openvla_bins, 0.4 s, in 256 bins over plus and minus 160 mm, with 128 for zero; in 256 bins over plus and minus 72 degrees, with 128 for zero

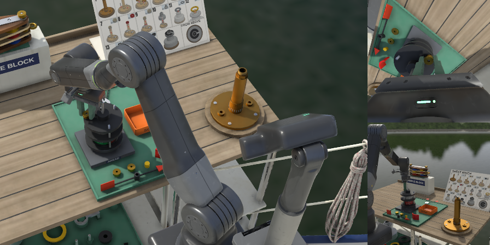R -296 -29 1868, -6 65 76, -92 -32 20, 23. Base. Camera 1580, 6 -65 -76

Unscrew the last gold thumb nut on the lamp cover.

128 127 128 134 71 61 1 128 128 128
